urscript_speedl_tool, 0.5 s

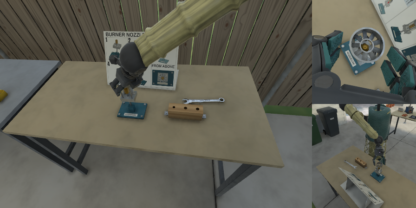R -162 430 478, -36 82 44, 78 1 63, 85. Base. Camera 626, -6 76 64, 100 8 0

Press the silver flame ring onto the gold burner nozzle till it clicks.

speedl(in_tool([0.019, -0.001, -0.155, 0.00, 0.00, 0.00]), a=5)
rq_move(0)
set_base([0.000, 0.000, 0.000])
